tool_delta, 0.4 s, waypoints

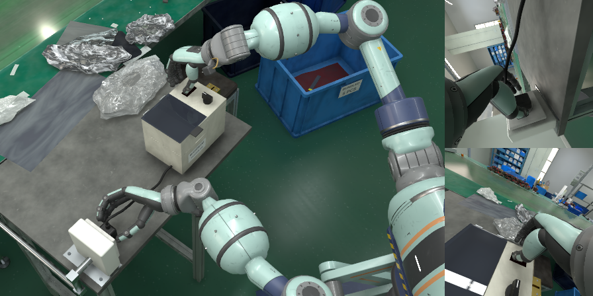R -71 930 868, -20 98 -9, -78 -10 61, 22, tips 12 28 125, 21 64 125, 4 65 126, -12 65 122. L -205 1020 518, -70 39 -60, 67 4 -75, 46, tips 16 -16 125, 21 -77 125, 4 -77 125, -12 -73 122. Camera 1088, 3 81 59, 100 -4 0

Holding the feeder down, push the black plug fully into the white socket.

R498500512500500500504t503496500i500500500m500499499r500500500 L507484482511500504498t500499500i500501500m500500500r500496500
